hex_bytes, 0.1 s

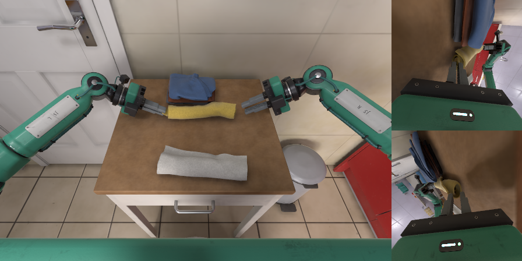R 172 458 451, -85 53 0, 52 82 -24, 18. L -117 472 452, 88 48 0, 48 -87 -9, 5. Base. Head 0 52. Camera 1299, 0 79 61, 100 0 0

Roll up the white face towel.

800800800800800800D6C80680680680A8037E7FFE800800800800800
